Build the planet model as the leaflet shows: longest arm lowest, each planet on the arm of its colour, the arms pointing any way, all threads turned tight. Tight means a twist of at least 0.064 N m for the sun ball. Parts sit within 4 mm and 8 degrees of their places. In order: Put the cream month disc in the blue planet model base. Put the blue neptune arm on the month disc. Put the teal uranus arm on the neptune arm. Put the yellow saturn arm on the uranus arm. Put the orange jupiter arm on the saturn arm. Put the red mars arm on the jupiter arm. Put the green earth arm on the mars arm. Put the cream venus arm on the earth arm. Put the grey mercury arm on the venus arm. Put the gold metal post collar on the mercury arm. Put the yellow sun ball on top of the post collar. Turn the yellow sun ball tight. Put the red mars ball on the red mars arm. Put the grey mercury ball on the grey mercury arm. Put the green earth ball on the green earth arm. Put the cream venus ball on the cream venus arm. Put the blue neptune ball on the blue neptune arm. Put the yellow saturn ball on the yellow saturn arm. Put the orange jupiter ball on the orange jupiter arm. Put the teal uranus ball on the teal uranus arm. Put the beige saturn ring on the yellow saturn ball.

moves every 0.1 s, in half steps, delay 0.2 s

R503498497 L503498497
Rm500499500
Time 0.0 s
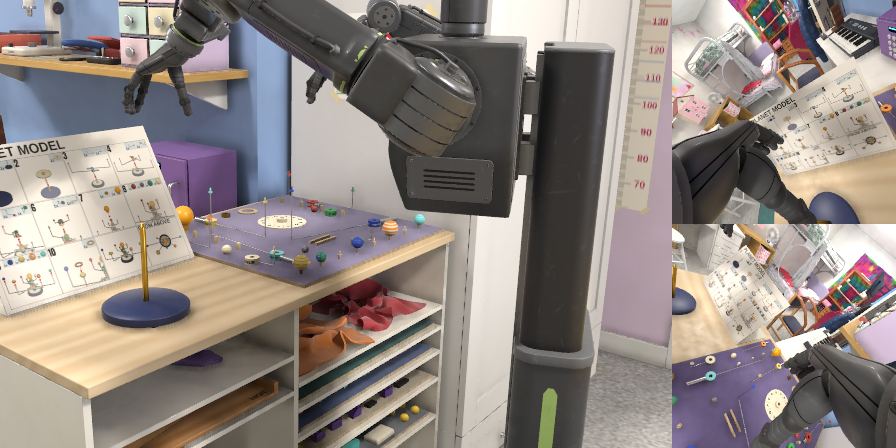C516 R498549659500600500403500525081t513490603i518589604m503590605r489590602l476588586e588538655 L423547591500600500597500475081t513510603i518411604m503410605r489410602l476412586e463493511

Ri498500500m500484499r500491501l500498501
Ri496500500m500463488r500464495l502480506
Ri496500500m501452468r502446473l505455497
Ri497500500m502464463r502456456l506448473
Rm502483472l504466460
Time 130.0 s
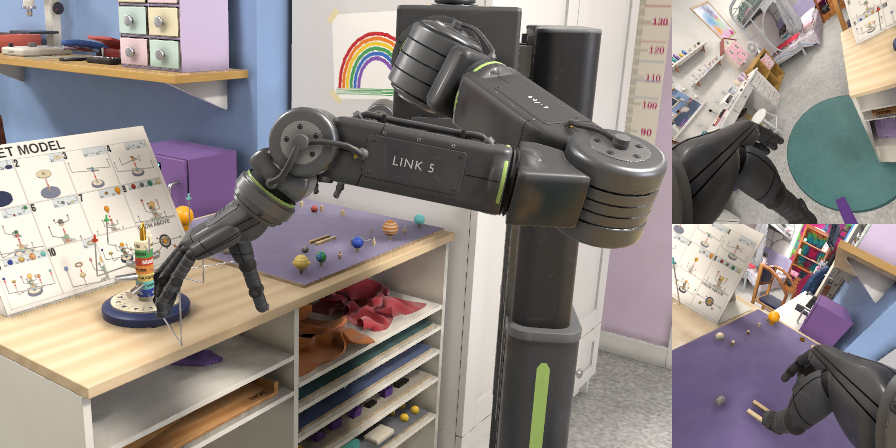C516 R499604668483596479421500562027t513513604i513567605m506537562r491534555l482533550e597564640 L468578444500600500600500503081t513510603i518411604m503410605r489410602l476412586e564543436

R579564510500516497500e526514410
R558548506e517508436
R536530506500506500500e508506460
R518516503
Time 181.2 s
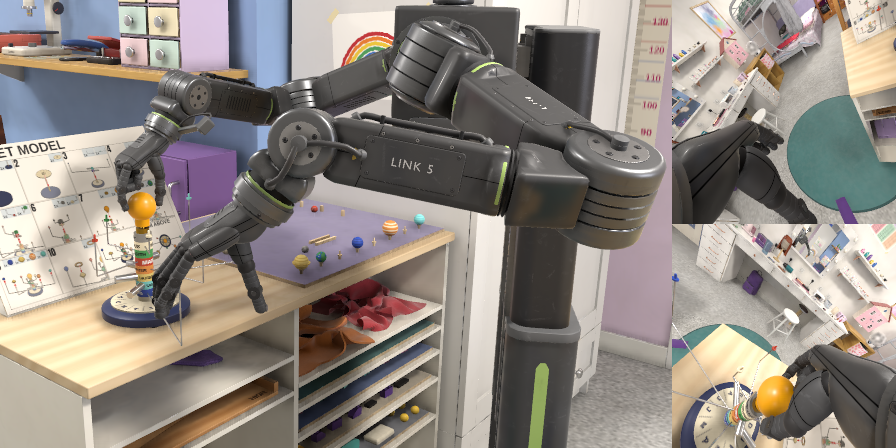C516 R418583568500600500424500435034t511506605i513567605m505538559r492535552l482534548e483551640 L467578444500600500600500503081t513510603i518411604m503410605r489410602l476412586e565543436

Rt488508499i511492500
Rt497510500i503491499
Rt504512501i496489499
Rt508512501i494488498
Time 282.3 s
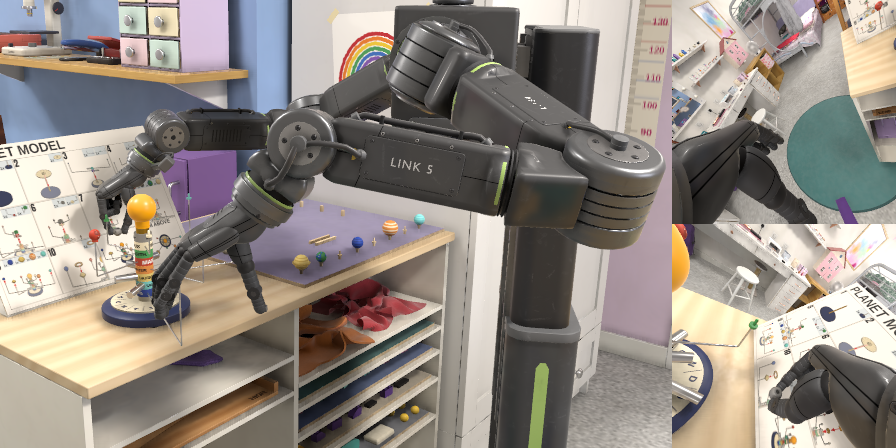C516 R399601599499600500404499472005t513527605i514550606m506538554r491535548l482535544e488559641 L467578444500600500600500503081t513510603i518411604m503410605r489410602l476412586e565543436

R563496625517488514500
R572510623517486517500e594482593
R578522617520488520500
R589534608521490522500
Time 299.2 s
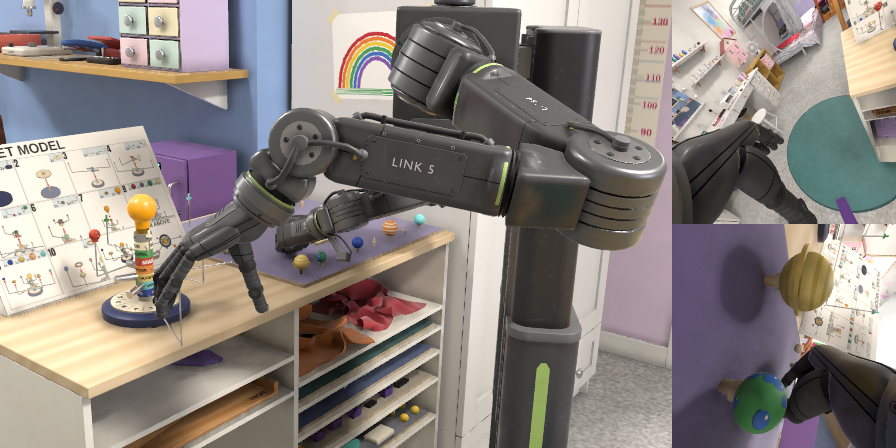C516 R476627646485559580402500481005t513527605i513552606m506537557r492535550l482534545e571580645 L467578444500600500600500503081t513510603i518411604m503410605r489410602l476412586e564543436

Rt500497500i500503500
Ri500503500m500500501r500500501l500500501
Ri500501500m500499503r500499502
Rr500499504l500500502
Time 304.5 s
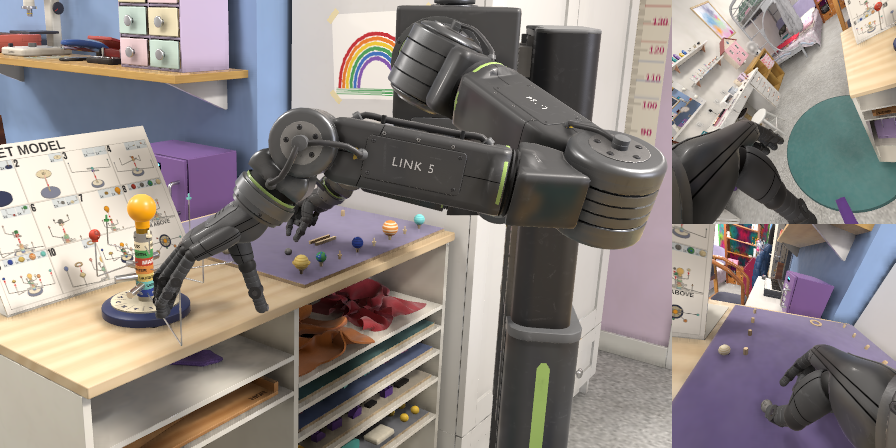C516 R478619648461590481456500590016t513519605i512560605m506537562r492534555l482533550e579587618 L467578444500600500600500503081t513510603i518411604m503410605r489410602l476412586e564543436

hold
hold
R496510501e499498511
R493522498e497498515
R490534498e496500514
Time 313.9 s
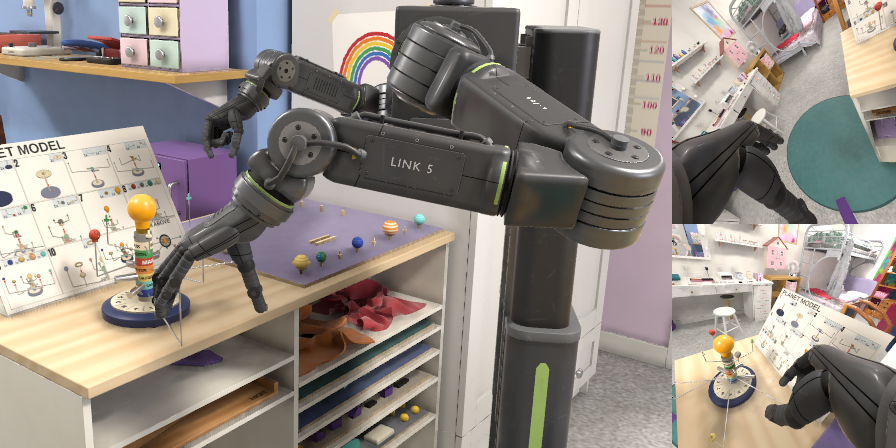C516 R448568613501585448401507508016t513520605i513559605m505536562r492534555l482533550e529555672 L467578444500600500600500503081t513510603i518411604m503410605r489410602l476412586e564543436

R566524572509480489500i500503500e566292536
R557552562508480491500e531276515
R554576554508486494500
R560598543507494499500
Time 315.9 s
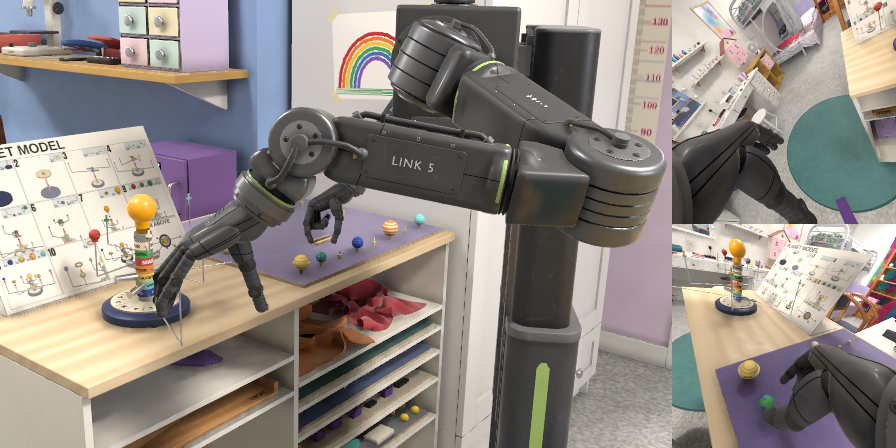C516 R493616632497590457400500507021t513516605i513563605m505536562r492534555l482533550e558522681 L467578444500600500600500503081t513510603i518411604m503410605r489410602l476412586e564542436

R499510496
R499522493
R497532490
R498538488t500505500i500497500
R499534490t500508500i500495500
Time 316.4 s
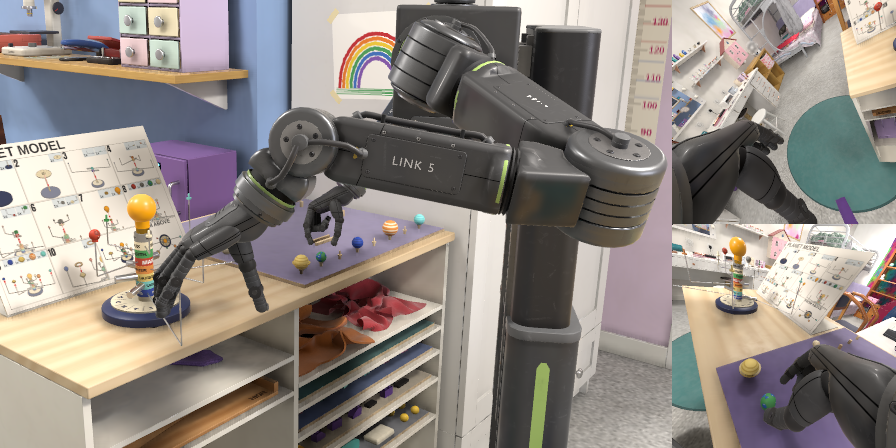C516 R493618631497590457400500507021t513516605i513563605m505536562r492534555l482533550e555524681 L467578444500600500600500503081t513510603i518411604m503410605r489410602l476412586e564542436

R499528493
R500518497t500507500i500495500
Rt500505500i500495500
Rt500501500i500495500
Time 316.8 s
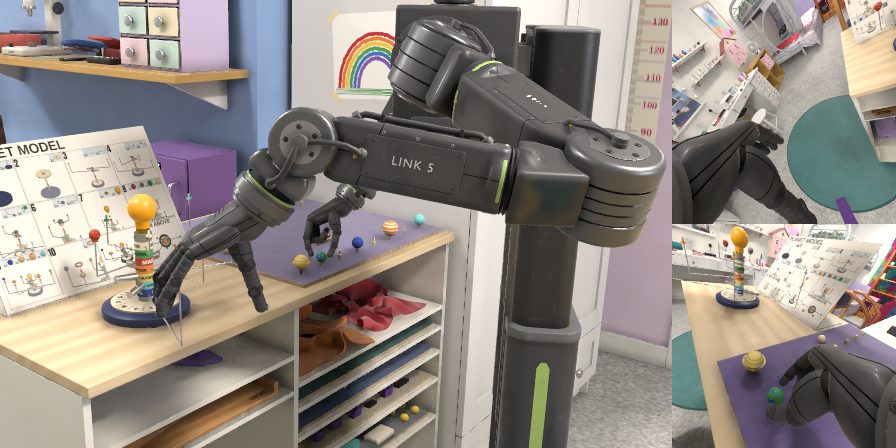C516 R493623630497590457400500507013t513522605i513559606m505536562r492534555l482533550e550527681 L467578444500600500600500503081t513510603i518411604m503410605r489410602l476412586e564542436

Ri500494500
Rt500506498i500496499
Rt501512496i501492497m500500499r500500499l500500499
Rt501518495i502488496m500500497r500500497l500500498
Ri502487496l501500498
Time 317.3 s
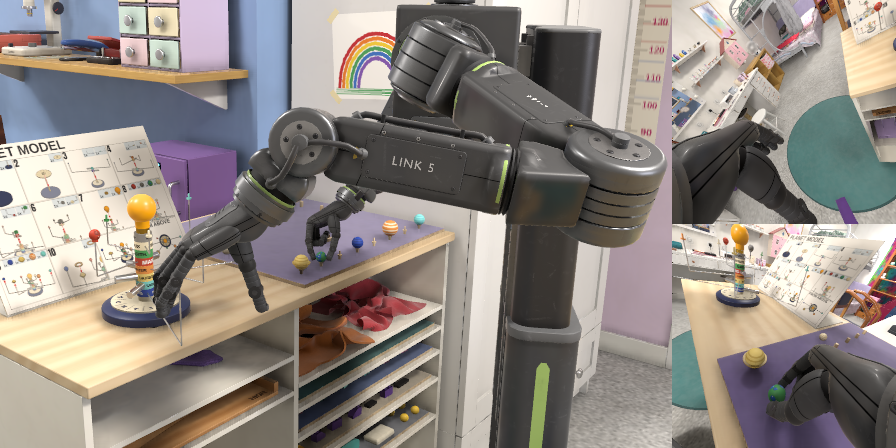C516 R493624630497590457400500507010t513523605i513554606m505536562r492534555l482533550e549528681 L467578444500600500600500503081t513510603i518411604m503410605r489410602l476412586e564542436

Rm500500497l501501498
Rt501513496i501489496m500500497r500500498l501501498
R500494500t500507498i500494498r500500498
R500484500m500500497r500500498l500500498
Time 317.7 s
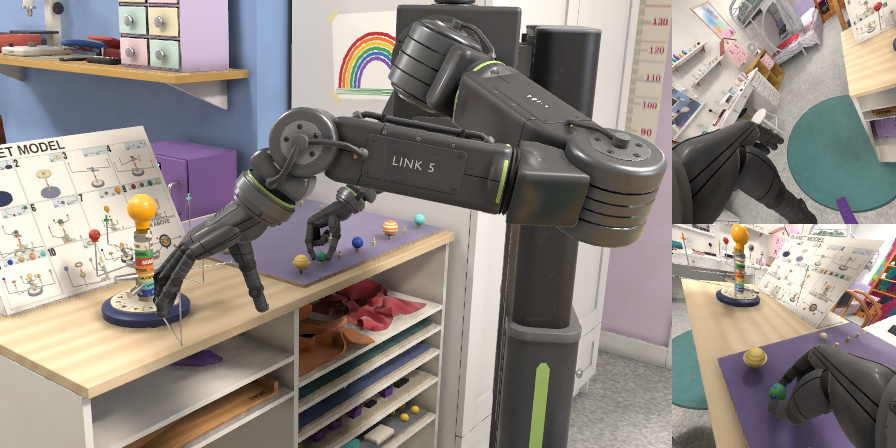C516 R493624630497590457400500507007t513526605i513554605m505536559r492534552l483533547e549528681 L468578444500600500600500503081t513510603i518411604m503410605r489410602l476412586e564542436

R489468496500504500500r500501498
R471452490500510500500m500501498
R444444477502514499500t501509498l500501499
R415446464503518497500t501508498i501494499
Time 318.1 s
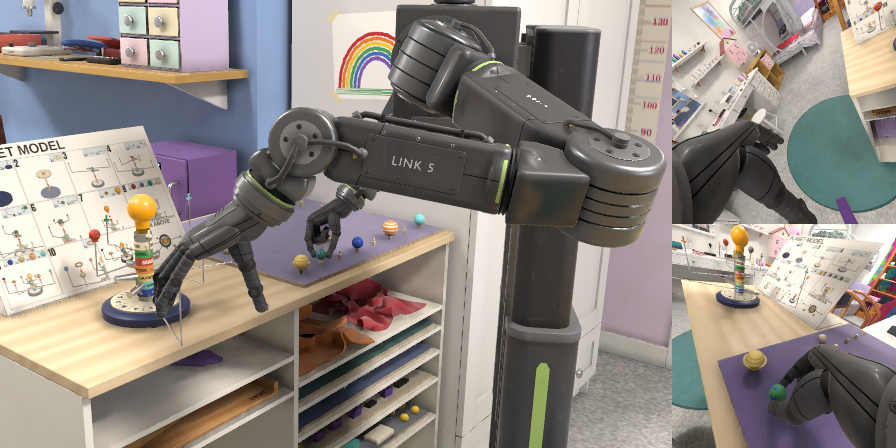C516 R493622630497590457400500508008t513525605i513554605m505537556r492534550l482534545e551527681 L467578444500600500600500503081t513510603i518411604m503410605r489410602l476412586e564542436

R395454453502518496500t501509498
R382462447502518496500t501510498i501492498
R377466444502516496500t501511497i501489497m500500499r499501499l500500499
R377466441503514497500t501511497i502488497r499501498
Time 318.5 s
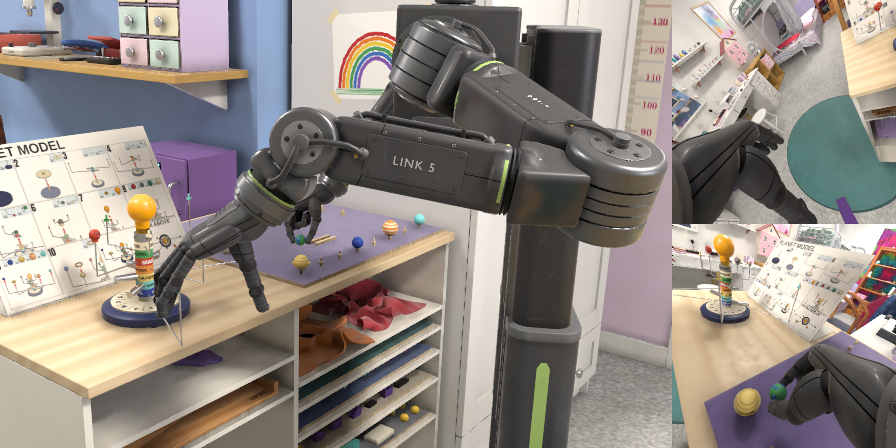C516 R480614625494591458401501517008t513526605i513555605m505537555r492535549l482535544e547527682 L468578444500600500600500504081t513510603i518411604m503410605r489410602l476412586e564542436

R382462437502508499500t501513496i502487496
R386452433498502501500t501514495i502486495m500500499
R394440430498494504500
R401430426497486505500i502486496l500501499
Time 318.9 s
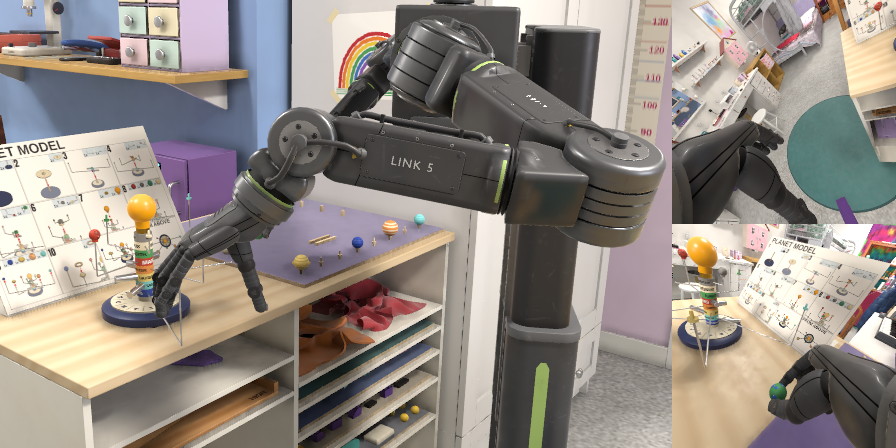C516 R460608616493591460403503525008t513526605i513555605m505537554r491536548l482535544e528531679 L467578444500600500600500503081t513510603i518411604m503410605r489410602l476412586e564542436

R403428428497486505500t502512497i502489497
R398430432497490505500t501508498i501493498
R391440435t501506499i501494499m500500501l500499501e401470445
R384450440500500503500t501507498i501493498r500500501
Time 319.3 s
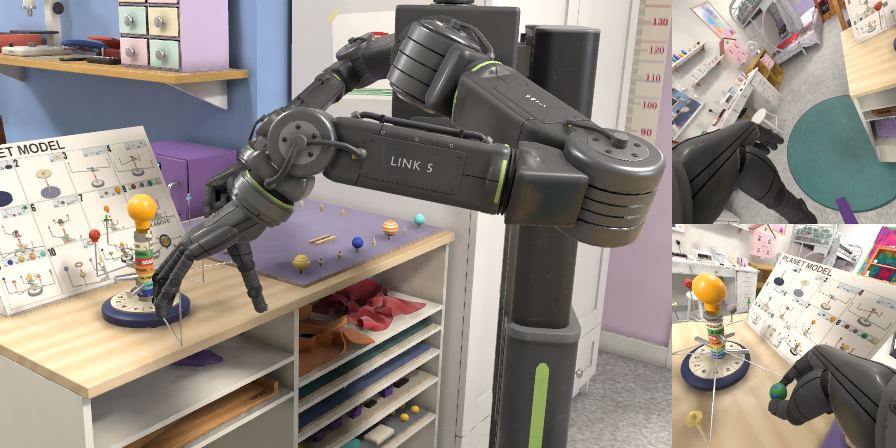C516 R443598604493590458402502519007t513526604i513555605m505537553r491536547l482535543e512530674 L467578444500600500600500503081t513510603i518411604m503410605r489410602l476412586e564542436

R380460441t501509498i502491498
R379468443t501510497i502489497
R386474445500500503500t501512497i502488497m500500499r500500499
R398480450500498503500t501513496i501487496l501501499e429486421
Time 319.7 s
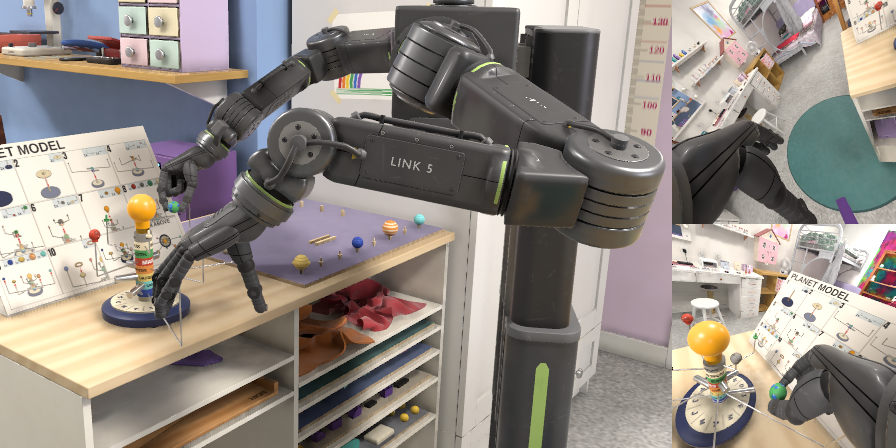C516 R424590594493590457402501518008t513526605i513555605m505537554r491536548l481534544e496526664 L467578444500600500600500504081t513510603i518411604m503410605r489410602l476412586e564543436

R418486462t501514496i501486496
R443492475500498503500
R466496484
R483498496
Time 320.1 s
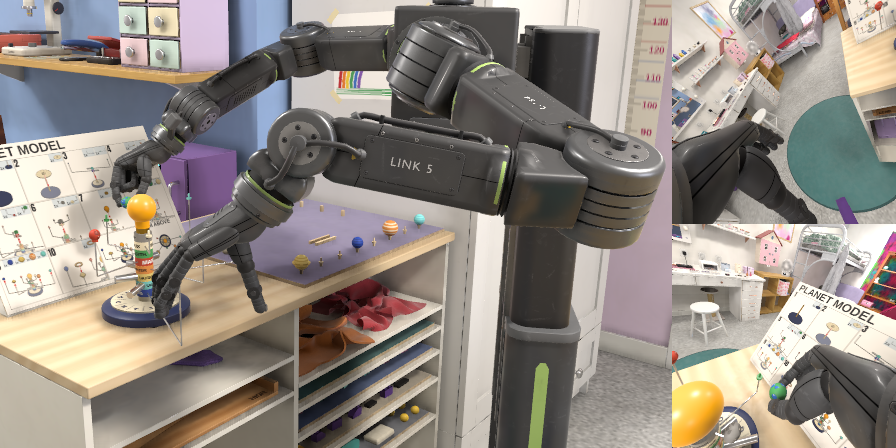C516 R405587585494590457401501517007t513526605i513554605m505537553r491536547l482535543e482523650 L467578444500600500600500504081t513510603i518411604m503410605r489410602l476412586e565543436

Rt501510497i502490497m500501500
R500498503500500500500t500507498i501494498
Rm500500501r500500501l500499501
Rm500499502
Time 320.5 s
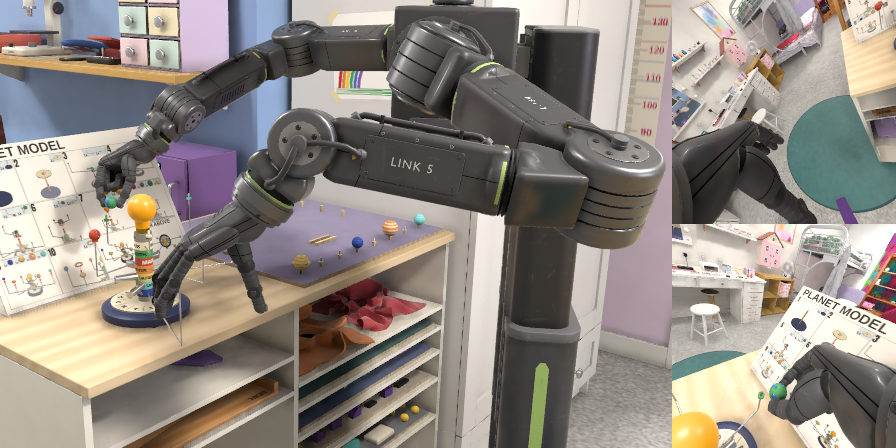C516 R402586584493590457401500516008t513526605i513554605m505537553r491536547l482535543e481523648 L467578444500600500600500503081t513510603i518411604m503410605r489410602l476412586e565543436

Rt501507498
hold
R503500500e508534506
Re512562508
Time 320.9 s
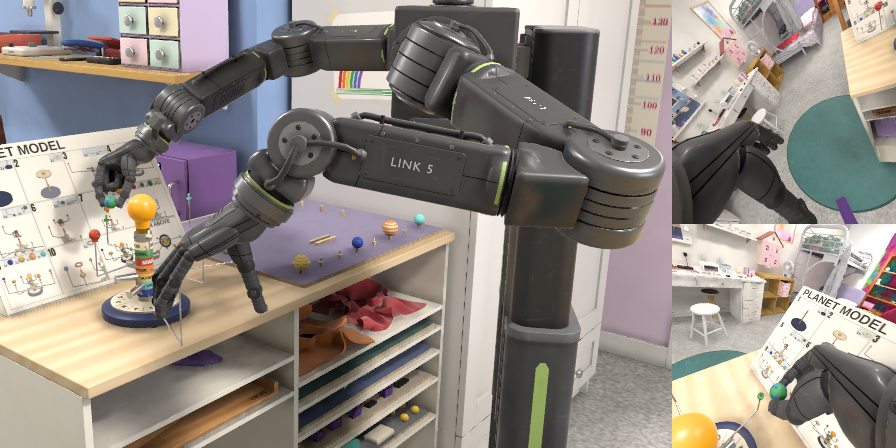C516 R402586584493590457401500516008t512526605i513555605m505537554r491536548l482534544e481523648 L467578444500600500600500504081t513510603i518411604m503410605r489410602l476412586e565543436

Re521590509
Rm500500501r500500501l501500501e524598503
Ri501492498e526602497
Rt501509498i502491498e525602487
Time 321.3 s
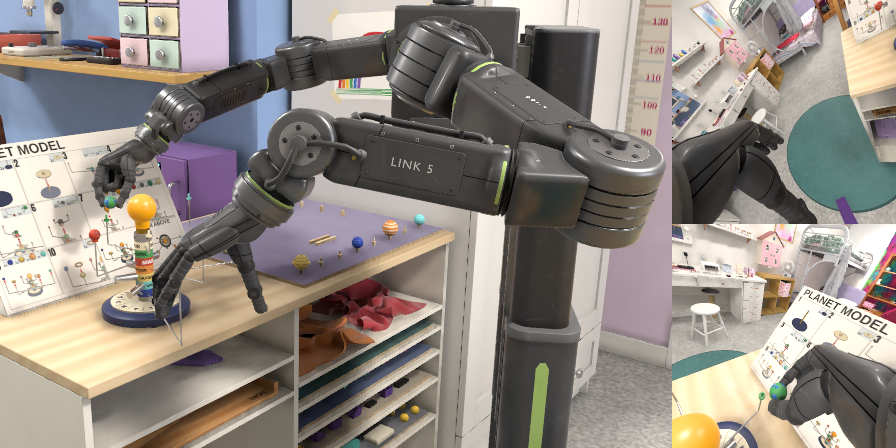C516 R402586583494590457401501516008t513526604i513555605m505537555r491536548l482534544e483535649 L467578444500600500600500503081t513510603i518411604m503410605r489410602l476412586e565543436

R503498503t501510497i502489497m500501499r500500499l500500499e528602477
Rt501511497i502488497e526602465
Rt501513496i501487496m500501498r500500498e527600454
Rt501514496i501486496l500501499e526598444
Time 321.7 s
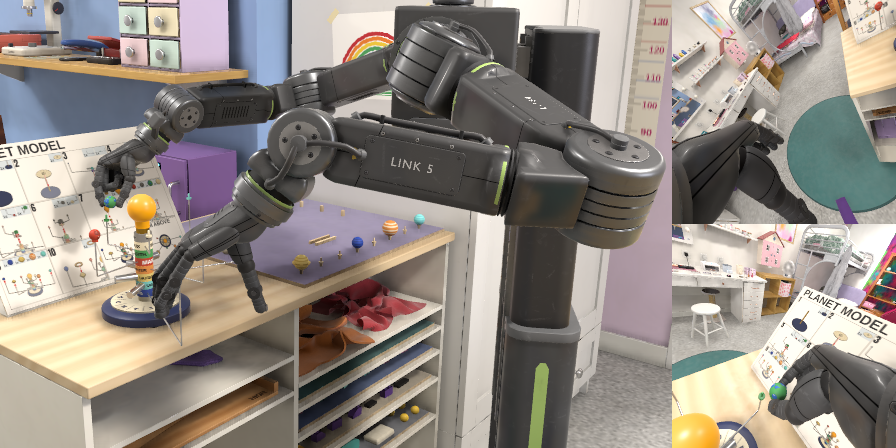C516 R402586583494590457401501516008t513526604i513555605m505537555r491536549l482534544e486547648 L467578444500600500600500503081t513510603i518411604m503410605r489410602l476412586e565543436

Ri502486496r500501499e527592433
R501502504e525586421
Re523576418
R503502503
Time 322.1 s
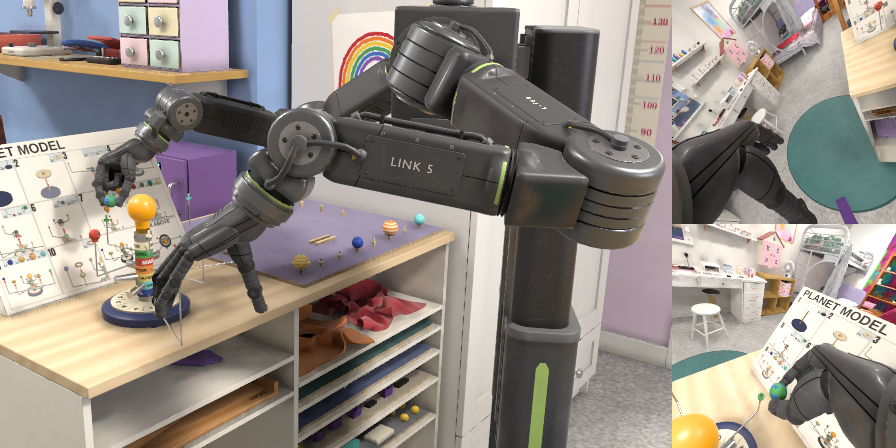C516 R402586583494590457401501516008t513526605i513554605m505538553r491536547l482535543e490563640 L467578444500600500600500503081t513510603i518411604m503410605r489410602l476412586e565543436

hold
hold
Rt502510497i501490497
Rt501506498i500494498
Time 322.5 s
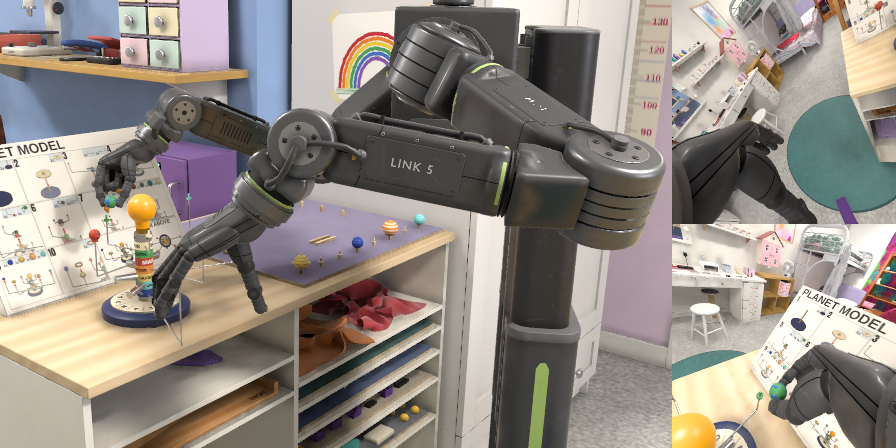C516 R402586584494590457401501516008t512526605i513554605m505538553r492536547l482535543e493572630 L467578444500600500600500503081t513510603i518411604m503410605r489410602l476412586e564543436

Rm500500501r500499501l501499501
Rm500499502
R502498496t501507499r500499502
R499500490
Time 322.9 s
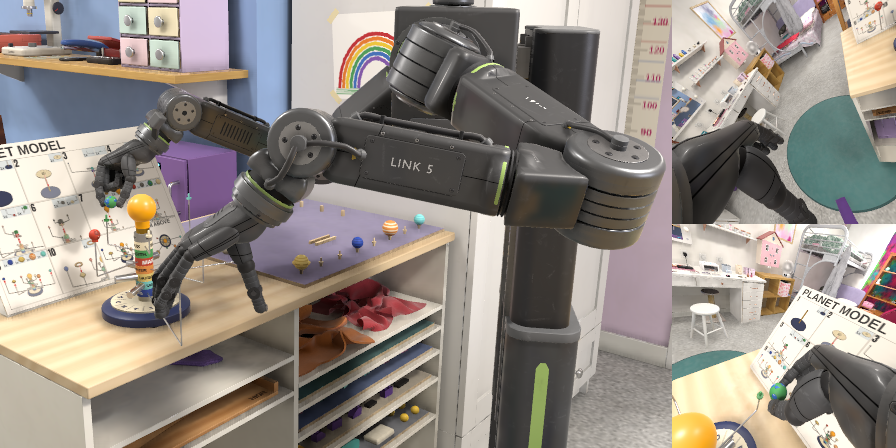C516 R402586584494590457401501516008t513526604i513555605m505538553r492536548l482535543e493572629 L467578444500600500600500503081t513510603i518411604m503410605r489410602l476412586e564543436

R499500480502500499500
R499500474500500497500
R499500474
R499500480
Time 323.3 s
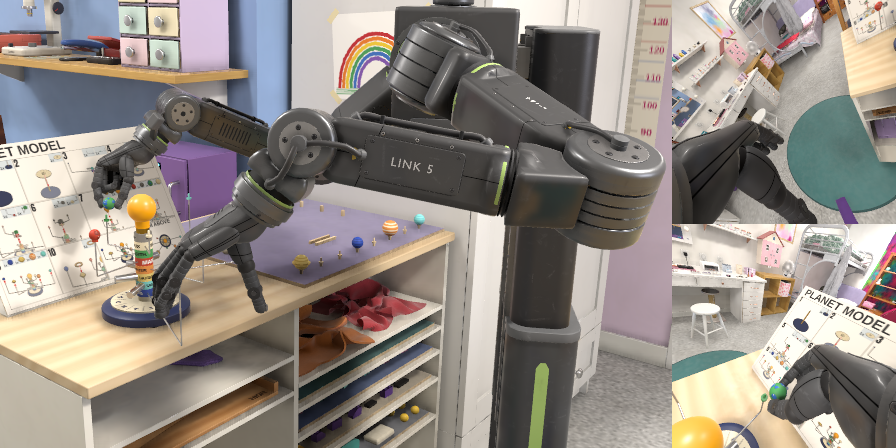C516 R401587582494590457401501516008t513526605i513555605m505537555r492535549l482534544e492572628 L467578444500600500600500503081t513510603i518411604m503410605r489410602l476412586e565543436

Re492490499
R500502497
R501502502500500500500
R503506500
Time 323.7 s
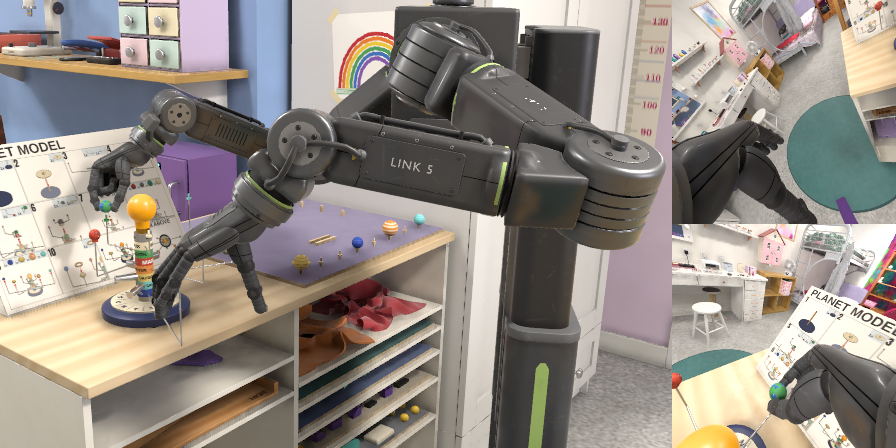C516 R401587578495590457401502516008t513526605i513555605m505537555r492535549l482534544e491571626 L467578444500600500600500503081t513510603i518411604m503410605r489410602l476412586e565543436

R503508500
R503512500
R503514503
R503512503
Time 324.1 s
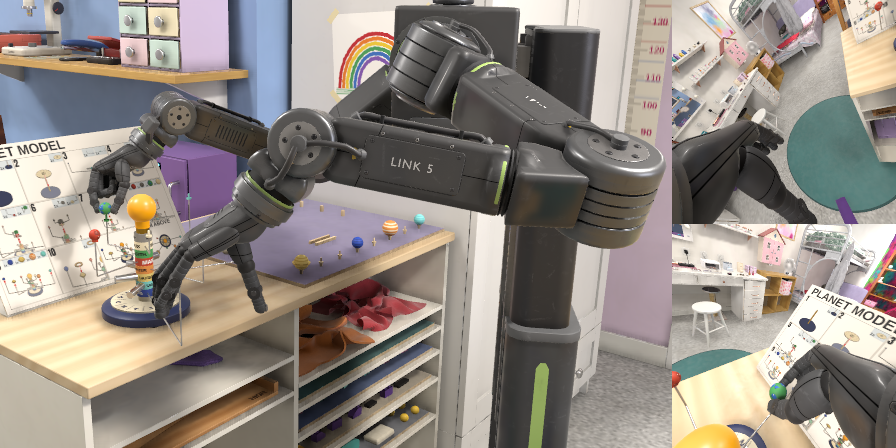C516 R401588578495590457401502516008t513526605i513555605m505537555r492535549l482534544e491571627 L467578444500600500600500503081t513510603i518411604m503410605r489410602l476412586e565543436

R503508503
Rt499507498m500500501l500500501
hold
hold
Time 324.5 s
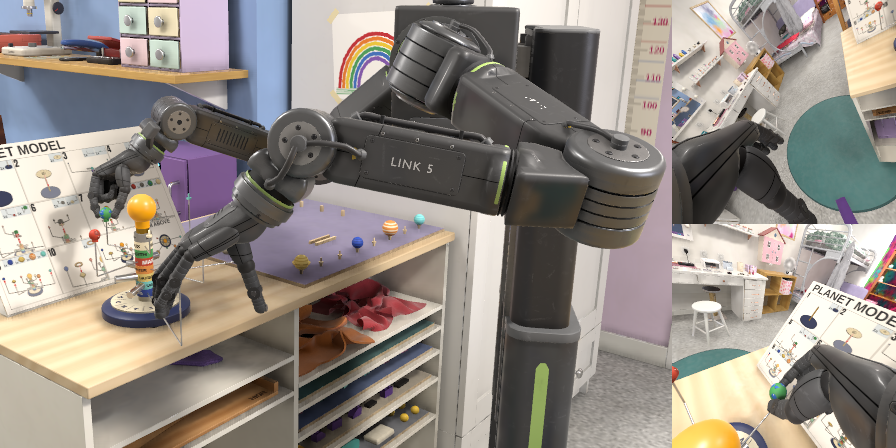C516 R401590578495590457401502516008t513526605i513555605m505537555r492535549l482534544e491572627 L467578444500600500600500503081t513510603i518411604m503410605r489410602l476412586e565543436

hold
hold
hold
hold
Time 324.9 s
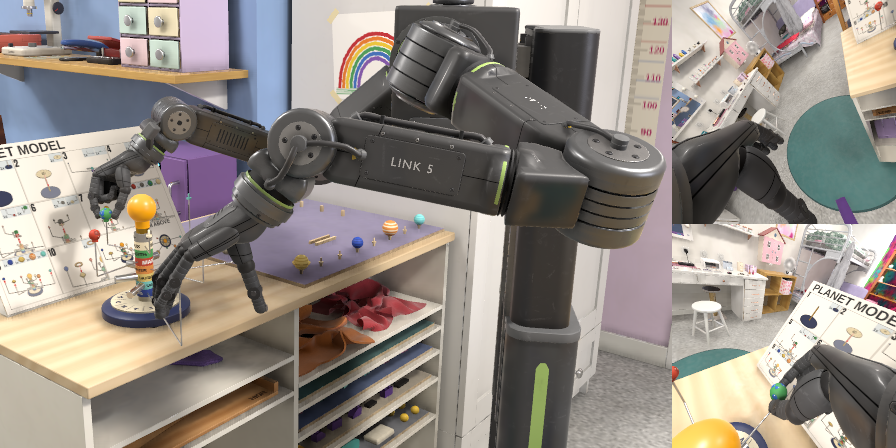C516 R401590578495590457401502516008t512526605i513555605m505537555r492535549l482534545e492572627 L467578444500600500600500503081t513510603i518411604m503410605r489410602l476412586e565543436

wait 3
Rt501504499i501496499
Rt500501500i500499500
Rt500499500i500501500
Rt500498500i500501500
Rt500498500i500502500
Rt500498500i500502500
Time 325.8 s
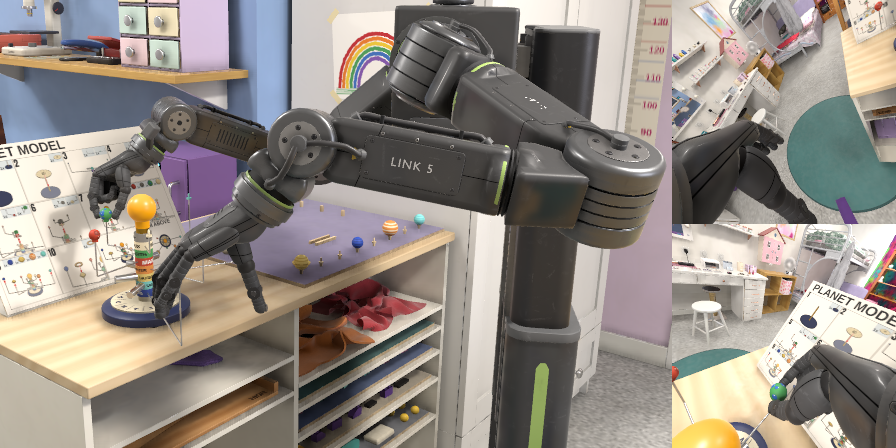C516 R401590578495590457401502516010t512525605i513557605m505537555r492535549l482534545e492572627 L467578444500600500600500503081t513510603i518411604m503410605r489410602l476412586e565543436

Rt500497500r500500501
Ri500499500m500500503r500499502l500499502
R501494502t501495500i500502500m500500505r500499504l500499503
R503484503t501495500i500503500m500500503r500499504l500499503
R506472510502500499500m500500502r500499504l500500503e492488512
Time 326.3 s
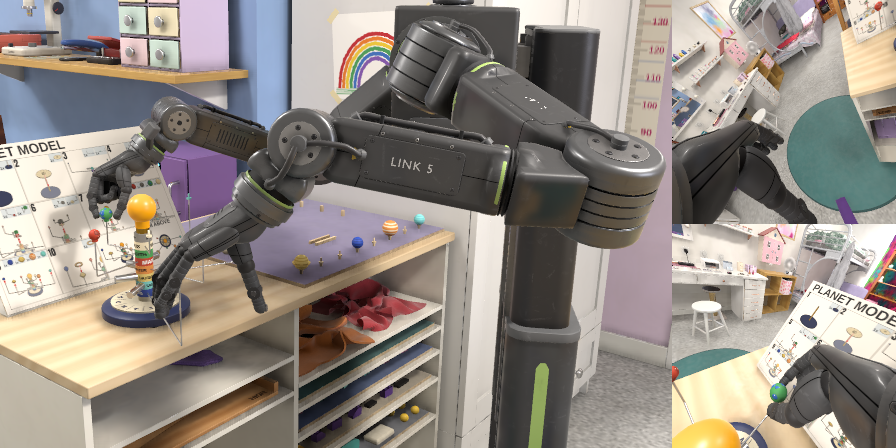C516 R401590578495590457401502516014t512522605i513558605m505537556r492535550l482534545e492572627 L467578444500600500600500503081t513510603i518411604m503410605r489410602l476412586e565543436

R512466529506500500500m500500502r500500502l501499502e496486527
R521466556510502499500l500500501e504480549
R532474588513502500500m500500502r500500501l500500501e517468585
R540480613514502498500l500500501e530456610
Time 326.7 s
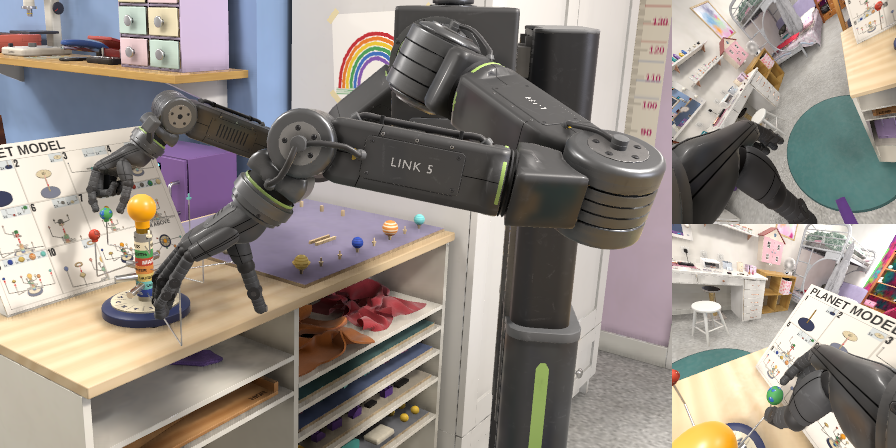C516 R401587580495591458401502516020t513517605i513561605m505536560r492534555l482533549e491570628 L467578444500600500600500504081t513510603i518411604m503410605r489410602l476412586e565543436

R547484630517502499500m500500501e539444624
R551484638519504497500e549446618
R553486638519506497500e557446609
R558490637520506496500e564444601
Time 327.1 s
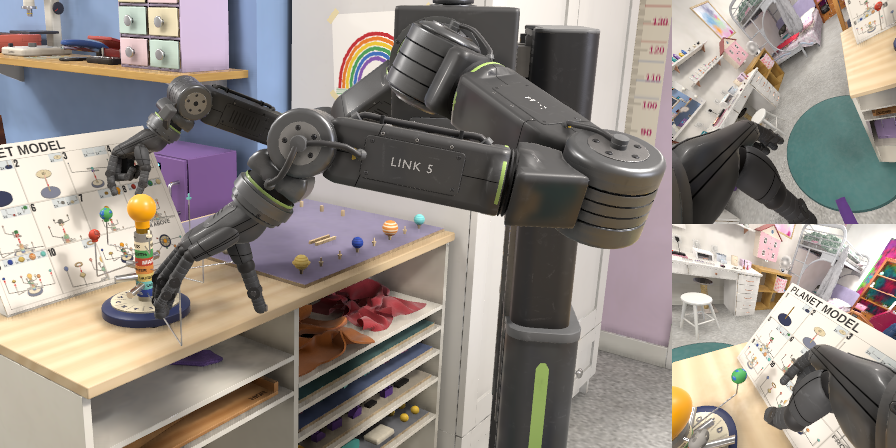C516 R407583596494594466402501518020t513517605i513562605m505536562r492534556l482533550e495565644 L467578444500600500600500503081t513510603i518411604m503410605r489410602l476412586e565543436

R564504635520508496500e573450590
R570524627522508495500e580462576
R577548616522510495500e584474563
R578566602520510493500
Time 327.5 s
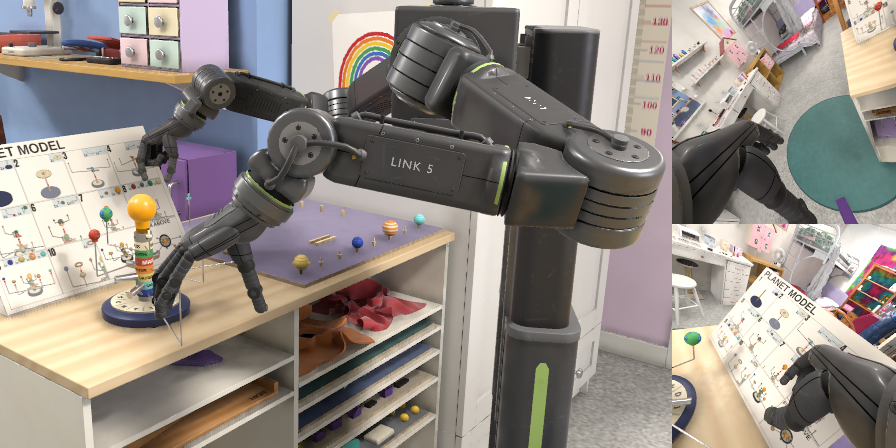C516 R416582618494597476402499521020t513517605i513562605m505536562r492534556l482533550e505556661 L467578444500600500600500503081t513510603i518411604m503410605r489410602l476412586e565543436

R579584588520510493500
R578596578519510495500
R575606568517510496500
R570608559515508496500
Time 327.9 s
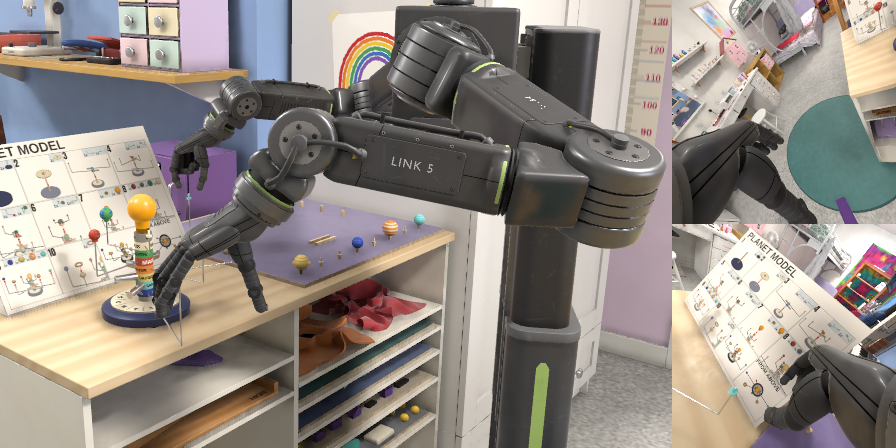C516 R428591636496599488404500527020t513517605i513562605m505536562r492534556l482533550e519553670 L467578444500600500600500503081t513510603i518411604m503410605r489410602l476412586e564543436

R561602548512506495500
R549588537510504497500
R536564524
R524542516504502499500
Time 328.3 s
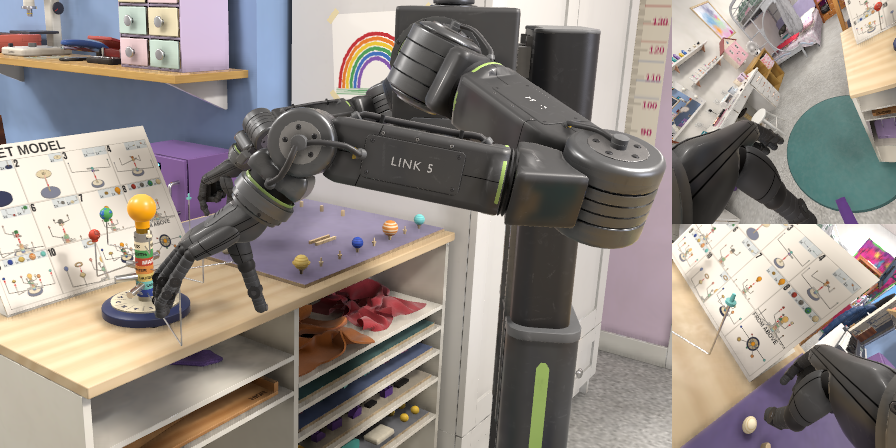C516 R439609646498600497405499531020t513517605i513562605m505536562r492534556l482533550e530553673 L467578444500600500600500503081t513510603i518411604m503410605r489410602l476412586e564543436

hold
hold
R503502500
hold
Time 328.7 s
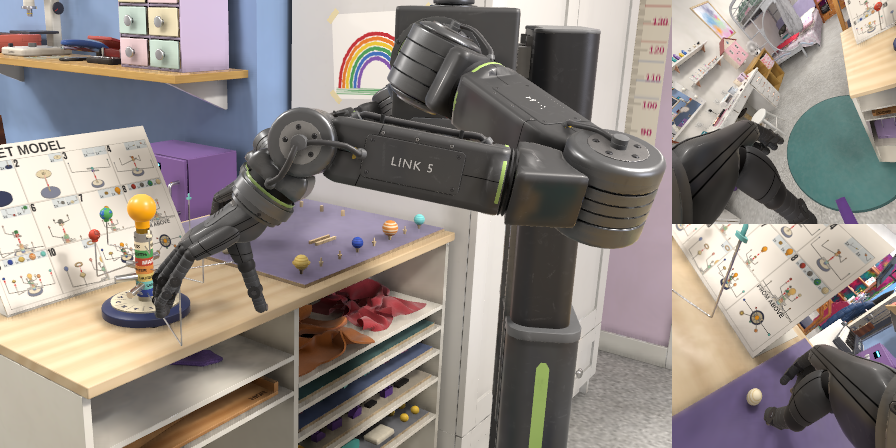C516 R444617650499600500405499533020t513517605i513562605m505536562r492534556l482533550e533554673 L467578444500600500600500503081t513510603i518411604m503410605r489410602l476412586e564543436

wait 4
R502500499
hold
hold
hold
R498510494
R498522488
R496534483
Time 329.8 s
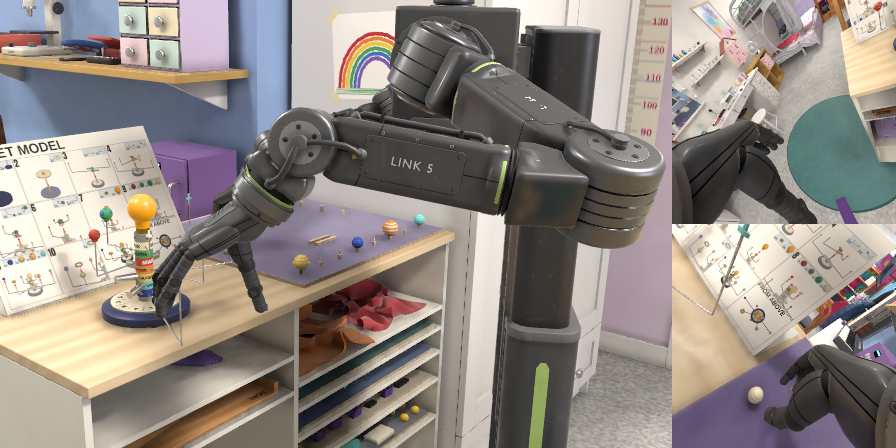C516 R444618650499600500405499533020t513517605i513562605m505536562r492534556l482533550e533555673 L467578444500600500600500503081t513510603i518411604m503410605r489410602l476412586e564543436

R496540483t500504500i500497500
R496536485t500506500i500495500
R498528491t500506500
R499518496t500506500i500495500
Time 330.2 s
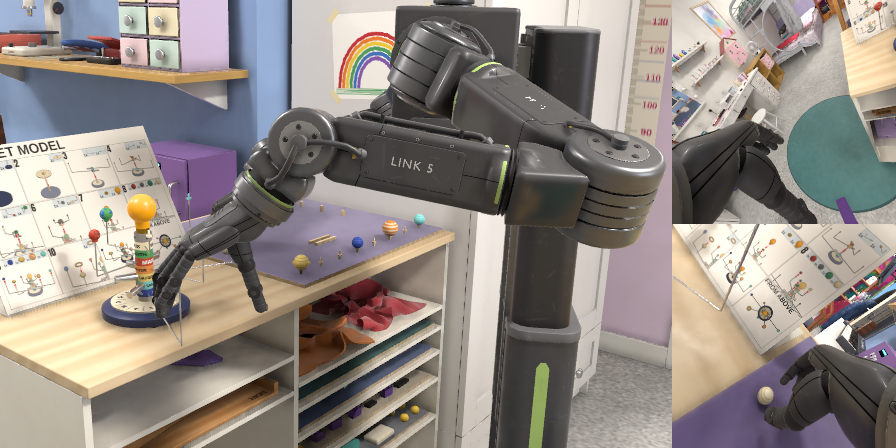C516 R443623647500600500405500533019t513517605i513561605m505536562r492534556l482533550e532558671 L467578444500600500600500503081t513510603i518411604m503410605r489410602l476412586e564543436

Rt500505500i500495500
Rt500505500i500495500
Rt500501500i500498500
Rt501506498i501494498r500500499l500500499
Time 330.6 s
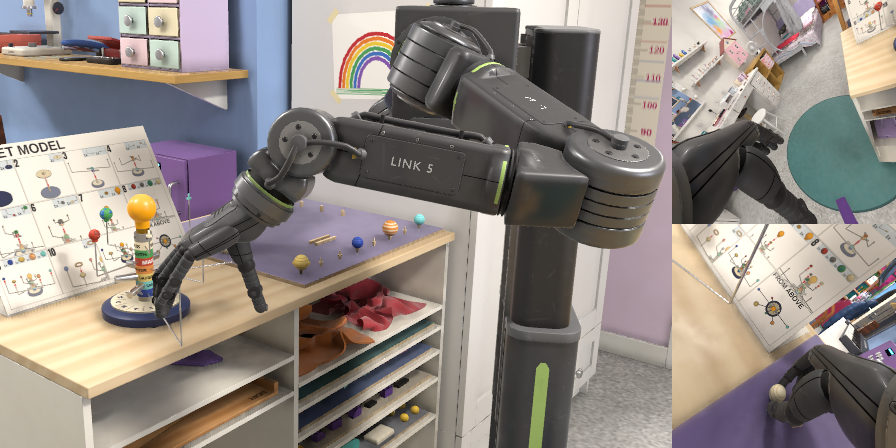C516 R442627646499600500405499533009t513524605i513556605m505536562r492534556l482533550e531561669 L467578444500600500600500503081t513510603i518411604m503410605r489410602l476412586e564543436

Rt501511496i502490496m500500498r500500497l501500498
Rt501515495i502487496m500500497
Rl501501498
Rt501513496m500500497r500500498l501500498
Ri502487496m500500497r500500498
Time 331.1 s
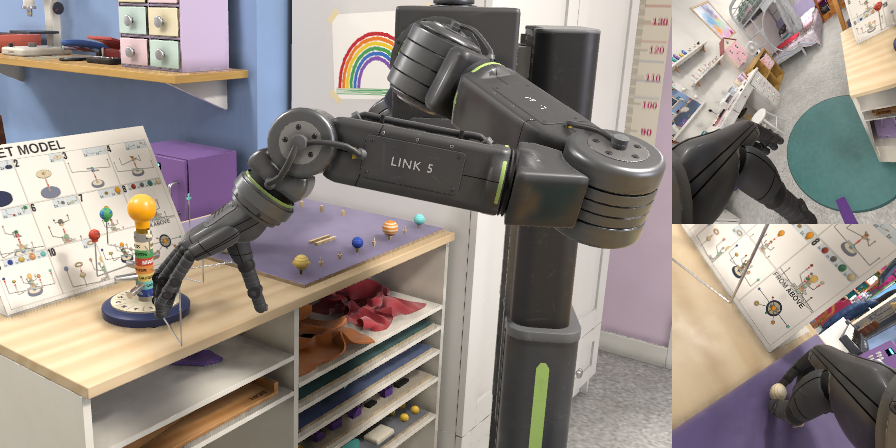C516 R442627646499600500405499533007t513526604i513554605m505536561r492534554l482533549e531561669 L467578444500600500600500503081t513510603i518411604m503410605r489410602l476412586e564543436

R503492500r500500498l500500498
R503482500
R505464493500496500500m500500497r500500498l500500498
R507446484500488500500
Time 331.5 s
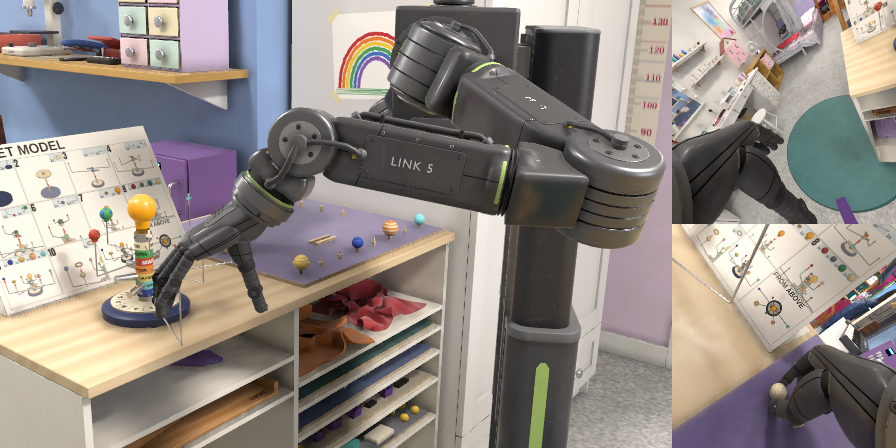C516 R443627646499600500405499533006t513527604i513554605m506537557r492534552l483533546e531561669 L467578444500600500600500503081t513510603i518411604m503410605r489410602l476412586e564543436

R513432460500478500500e502462521
R522426429500466500500m500501498r500501498l500501499
R527428404500458500500
R527434386500454500500
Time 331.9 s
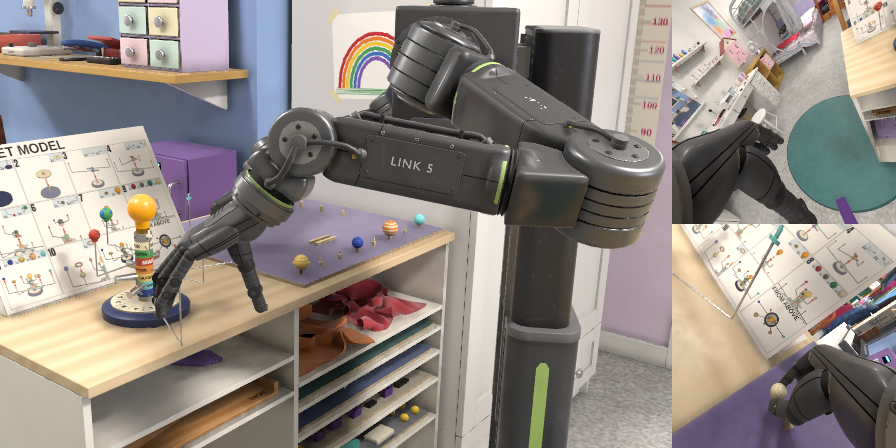C516 R443619644499600500404499528006t513527604i513554605m506537554r492533550l482533545e532557671 L467578444500600500600500503081t513510603i518411604m503410605r489410602l476412586e564543436

R519438380500452500500
R508440379499452498500r499501499l500501499
R495442379499452498500
R484442378499452498500
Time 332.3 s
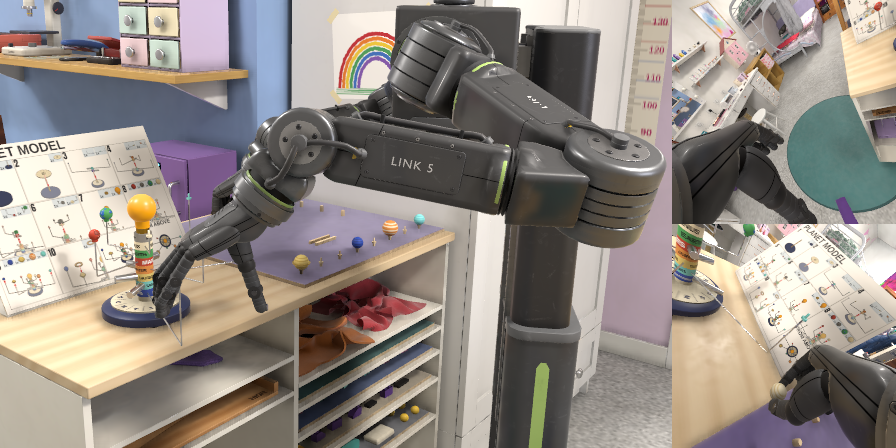C516 R447608627499600501400499504007t513527604i513554605m506538553r492534548l482534544e530554672 L467578444500600500600500503081t513510603i518411604m503410605r489410602l476412586e564543436

R479442376500452500500
R480444373498454501500
R484446372498454501500e414512447
R490448370498456501500
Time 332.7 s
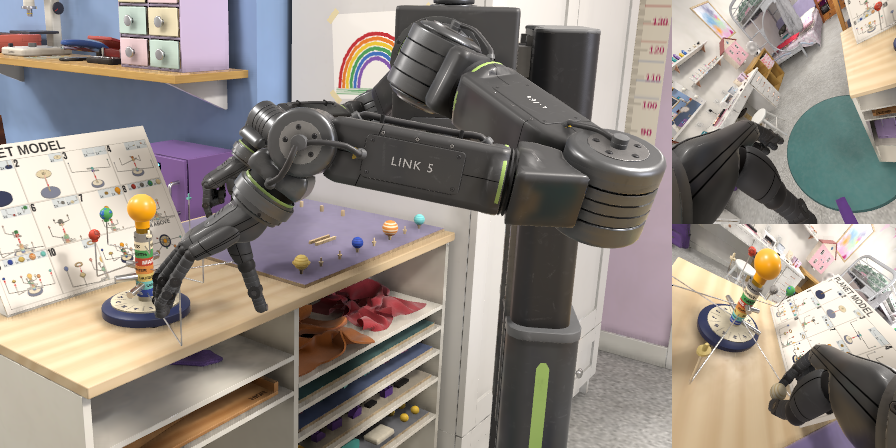C516 R444598605500600500403500474007t513527604i513554605m506538553r491535547l482535543e517559665 L467578444500600500600500503081t513510603i518411604m503410605r489410602l476412586e564543436

R493450370498454501500e407492442
R491452371498454501500e406480441
R482452379498454501500
R468452391500454500500
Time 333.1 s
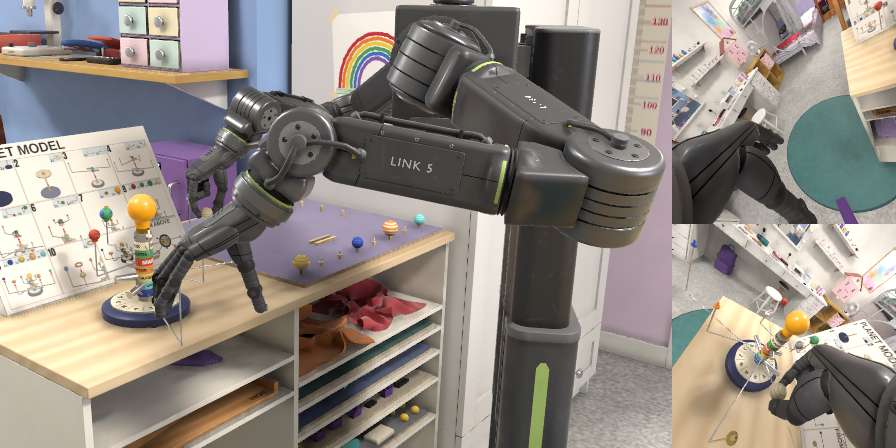C516 R442591586499600500411499454007t513527604i513554605m506538553r491535547l482535543e506560658 L467578444500600500600500504081t513510603i518411604m503410605r489410602l476412586e564543436

R451460405500454500500
R434470422500456500500
R429488440498460501500
R431506456498468501500
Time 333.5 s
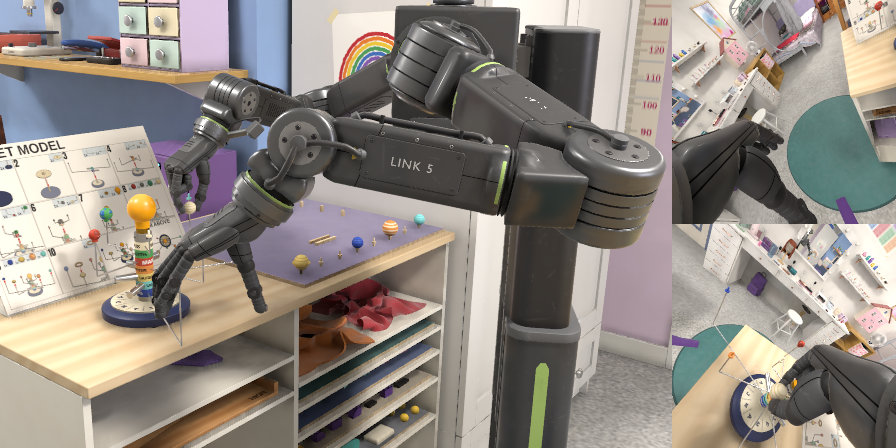C516 R437583568499600500426500432007t513527604i513554605m506538553r491535547l482535543e491556647 L467578444500600500600500503081t513510603i518411604m503410605r489410602l476412586e564543436

R444518471498478501500
R460522484498486501500
R474520493
hold
